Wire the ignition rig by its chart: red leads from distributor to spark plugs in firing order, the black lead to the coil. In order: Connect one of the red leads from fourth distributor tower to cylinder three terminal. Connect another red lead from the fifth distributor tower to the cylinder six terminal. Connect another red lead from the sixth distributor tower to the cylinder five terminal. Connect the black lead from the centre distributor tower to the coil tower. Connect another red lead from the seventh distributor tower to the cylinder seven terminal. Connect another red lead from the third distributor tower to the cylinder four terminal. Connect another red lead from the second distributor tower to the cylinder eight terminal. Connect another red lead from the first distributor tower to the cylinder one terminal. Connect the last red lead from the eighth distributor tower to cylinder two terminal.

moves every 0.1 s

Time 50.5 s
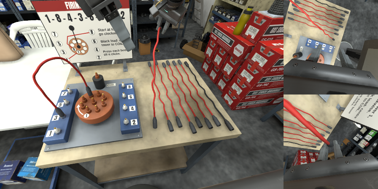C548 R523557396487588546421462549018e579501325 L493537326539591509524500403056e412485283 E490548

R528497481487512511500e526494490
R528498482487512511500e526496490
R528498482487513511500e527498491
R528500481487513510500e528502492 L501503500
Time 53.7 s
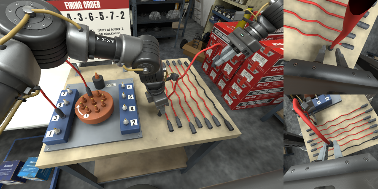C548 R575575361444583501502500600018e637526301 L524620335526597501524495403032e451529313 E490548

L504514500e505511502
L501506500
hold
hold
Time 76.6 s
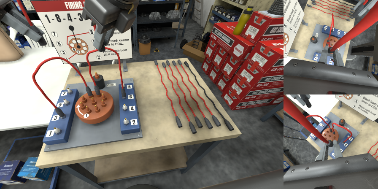C548 R471543331452584526549502587018e566488315 L427541341555582514524501403018e373499268 E490548

R466541489 L464542500e476523490
R481548494500501501500 L480554500e476530496
R493548498 L492559501e479533501
R500546500 L500561501e482533503
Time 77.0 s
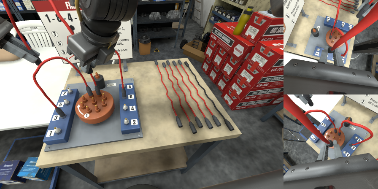C548 R461560328452583527551502586018e555494321 L417561340556582514523501403018e364510266 E490548

R501545502500500500500 L501561500500499500500e485532504
R499546510 L500556499
R497548520e492531518 L499552499
R496545531e495532518 L500544501
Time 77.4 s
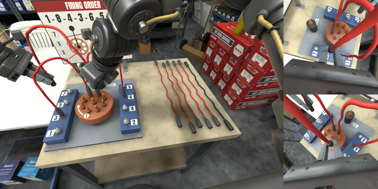C548 R461579332452584527551502586018e552505328 L416584340556582515524501403018e359522268 E490548

R496539536 L501537501
R497535528 L501535500
R499532515 L501533499
R499521504 L500522499
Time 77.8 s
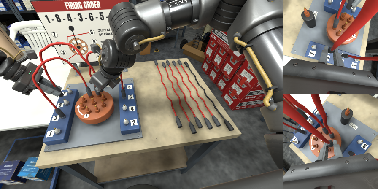C548 R459594342452584527551502586018e550517333 L416599340556582514524501403018e357530270 E490548

hold
L500500499
R501499499
hold
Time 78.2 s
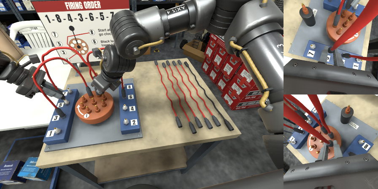C548 R459596343452583527551502586018e550519334 L416601340556582515524501403018e357531270 E490548

hold
hold
R499499500
hold
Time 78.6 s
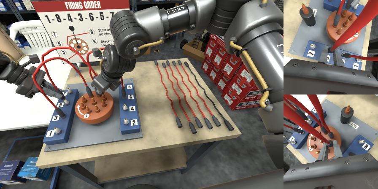C548 R459596343452583527551502586018e550519334 L416601340556582515524501403018e357531270 E490548

hold
R500500500
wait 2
R501502500 L501502500
R501504500 L501505501
R501509500 L501509501
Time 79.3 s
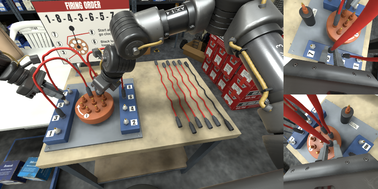C548 R459596343452583527551502586018e550520335 L417602341556582515524501403018e357531270 E490548

R501513499 L500512501
R501517499 L500516500
R500517500 L500518500
R500518500e496510502 L500519500
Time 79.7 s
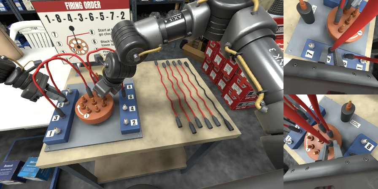C548 R459602343452583527551502586018e549524336 L417607341556582515524501403018e357534272 E490548

R500520500 L500520500e501508504
R500518500 L500517500e501505503
R500515500498500498500 Le502502503
hold
